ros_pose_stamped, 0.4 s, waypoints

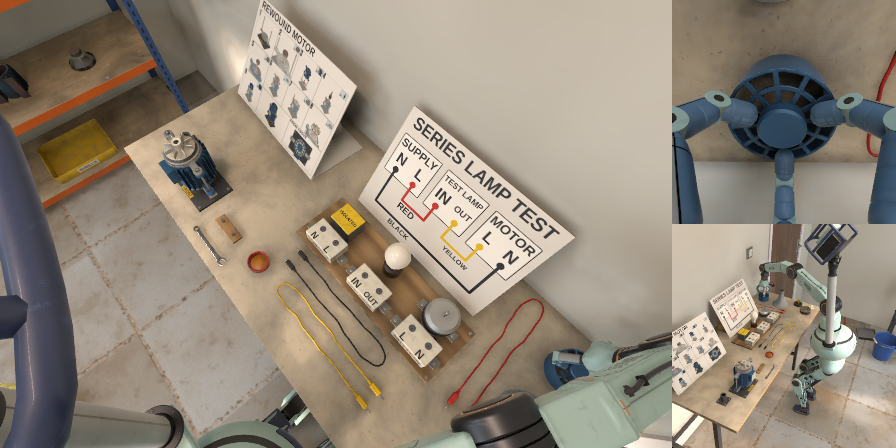R 609 -256 47, 0 -1 -100, 51 86 -1, 47, tips 0 -32 133, 27 16 132, -27 16 133. Base. Camera 188 50 865, 28 33 -90, 76 -65 0
pose: {position: {x: 0.6092, y: -0.2562, z: 0.0472}, orientation: {x: 0.264, y: 0.965, z: -0.005, w: 0.003}}
gripper: {position: 0.0475}
thumb: {thumb_x: 0.0000, thumb_y: -0.0318, thumb_z: 0.1325}
index: {index_x: 0.0273, index_y: 0.0161, index_z: 0.1325}
middle: {middle_x: -0.0273, middle_y: 0.0163, middle_z: 0.1330}
base: {forward: 0.0000, left: 0.0000, turn_left: 0.000}

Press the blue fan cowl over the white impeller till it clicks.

pose: {position: {x: 0.6088, y: -0.2565, z: 0.0470}, orientation: {x: 0.264, y: 0.965, z: -0.005, w: 0.004}}
gripper: {position: 0.0378}
thumb: {thumb_x: 0.0000, thumb_y: -0.0278, thumb_z: 0.1325}
index: {index_x: 0.0233, index_y: 0.0131, index_z: 0.1325}
middle: {middle_x: -0.0233, middle_y: 0.0133, middle_z: 0.1330}
base: {forward: -0.0001, left: 0.0003, turn_left: 0.000}
